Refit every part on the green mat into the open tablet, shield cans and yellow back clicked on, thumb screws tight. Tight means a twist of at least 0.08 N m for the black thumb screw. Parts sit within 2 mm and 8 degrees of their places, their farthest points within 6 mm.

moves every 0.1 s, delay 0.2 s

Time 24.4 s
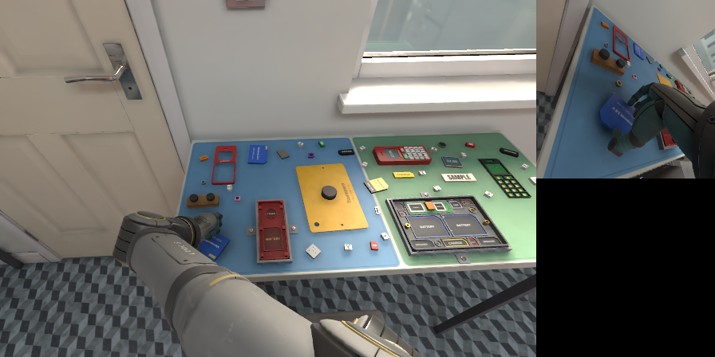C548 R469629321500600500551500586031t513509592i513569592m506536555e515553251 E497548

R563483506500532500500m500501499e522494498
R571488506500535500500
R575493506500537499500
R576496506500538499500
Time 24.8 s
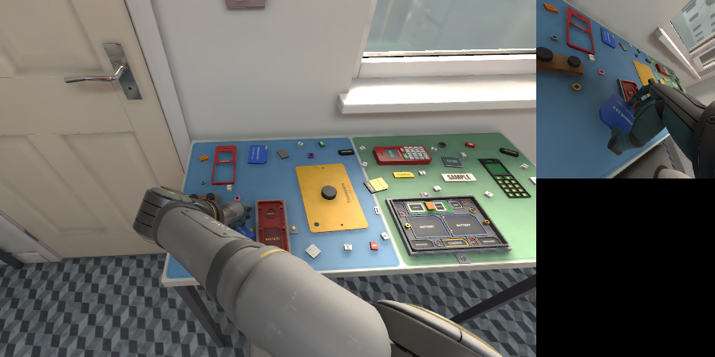C548 R482621323499600500570500571030t514510592i513570592m506537553e523550253 E497548

R576499506500539499500
R576499506500539500500
R577500506500539500500
R577500506500538500500
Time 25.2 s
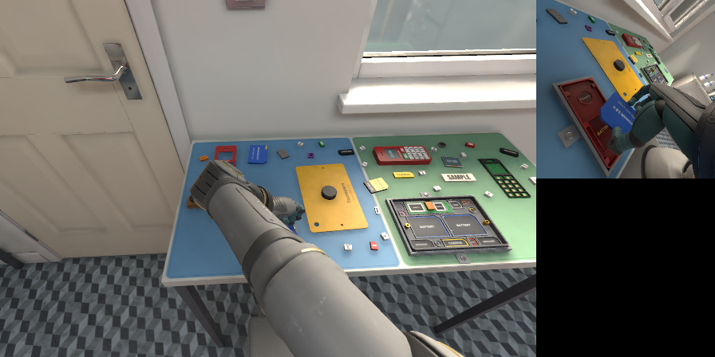C548 R510619325500600501595500530031t514510592i513570592m506537553e524550249 E497548

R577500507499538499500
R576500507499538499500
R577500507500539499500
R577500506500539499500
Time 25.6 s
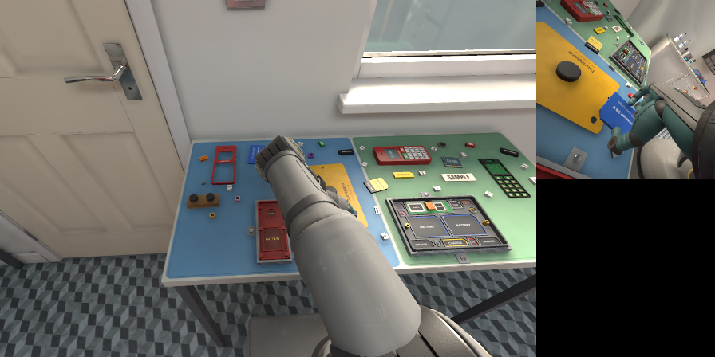C548 R535619327499600500599501487031t514510592i513570592m506537553e523550252 E497548

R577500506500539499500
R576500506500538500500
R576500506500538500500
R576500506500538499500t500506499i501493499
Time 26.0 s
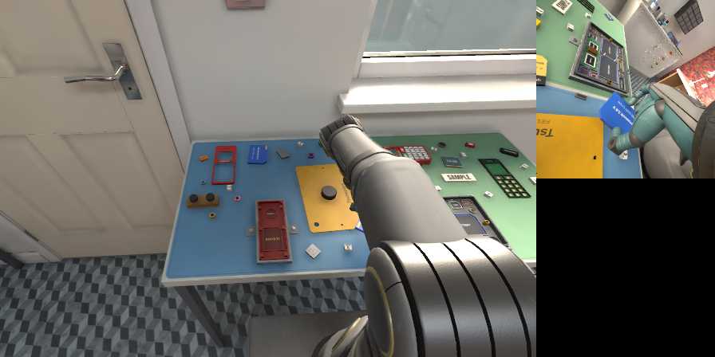C548 R560619329500600500583500445031t514510592i513570592m506537553e531547265 E497548

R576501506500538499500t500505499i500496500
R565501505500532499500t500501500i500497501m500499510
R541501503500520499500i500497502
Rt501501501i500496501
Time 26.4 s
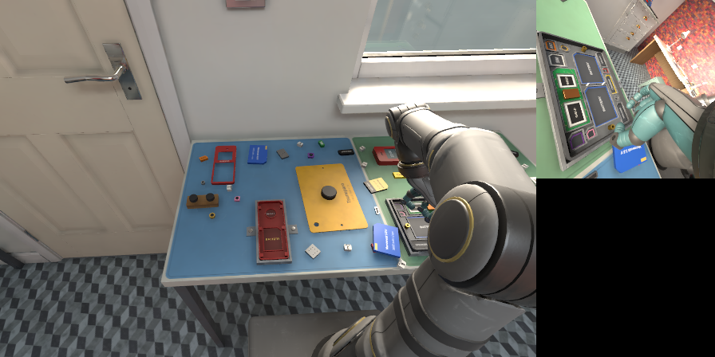C548 R586619331499600500552501414018t513518590i514560590m506537553e549549278 E497548

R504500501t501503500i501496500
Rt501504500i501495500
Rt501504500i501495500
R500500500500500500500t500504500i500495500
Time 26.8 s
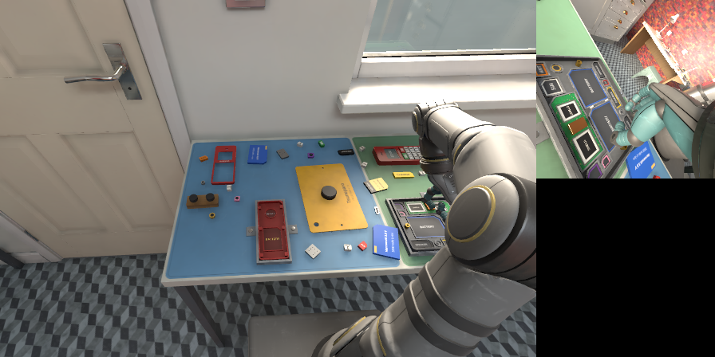C548 R593619331500600500541500409014t514520590i515555591m506536563e557552282 E497548

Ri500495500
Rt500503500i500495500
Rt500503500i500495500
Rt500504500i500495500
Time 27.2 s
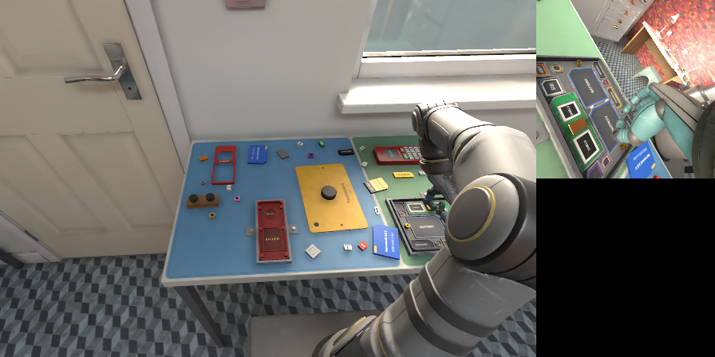C548 R593619331500600500541500409006t514524590i515549592m506536563e557552282 E497548

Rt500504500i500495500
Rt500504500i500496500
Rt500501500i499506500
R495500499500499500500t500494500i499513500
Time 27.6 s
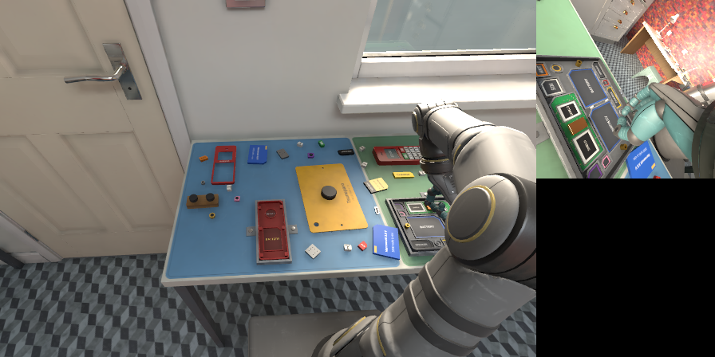C548 R593619331500600500541500409000t514528591i516544592m506536563e557552282 E497548

R488501497500498500500t500492501i499513500
R477501493500496500500t500494500
R466502490500494500500
R452503485500491500500
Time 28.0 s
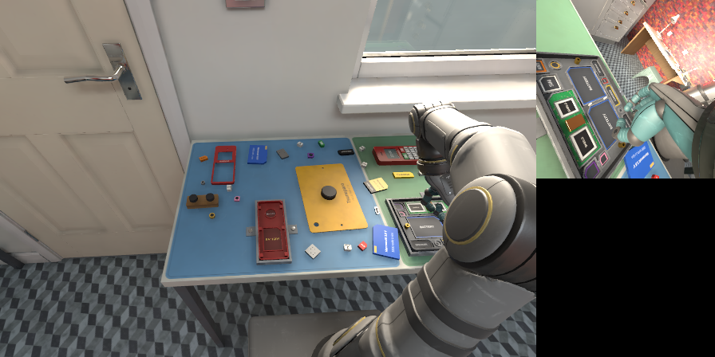C548 R590619331500600500542500409010t514523591i515555592m506536563e556551281 E497548

R442505482500489500500
R436505480499488500500
R437506480499489500500
R444507482499490501500
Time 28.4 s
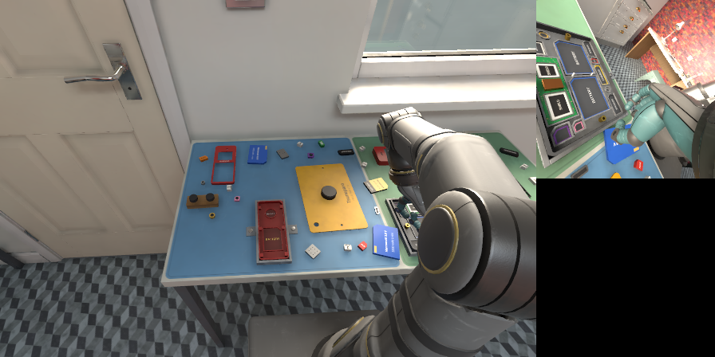C548 R577620327500600501550500413012t514522591i515557592m506536563e545548276 E497548

R454508485500492501500
R468509490500494501500
R481509494
R491507498
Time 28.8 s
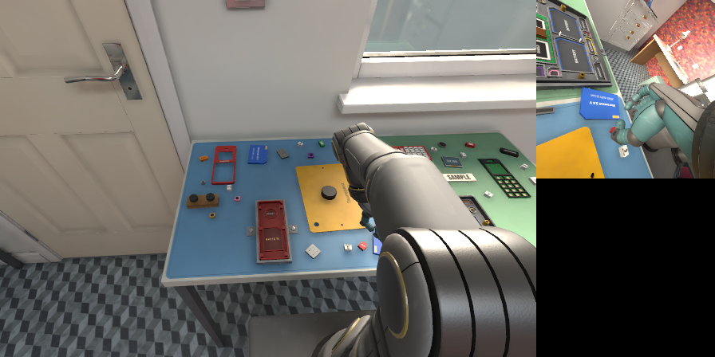C548 R556623320501600500561500421012t514522591i515557592m506536563e534547267 E497548

hold
hold
hold
hold
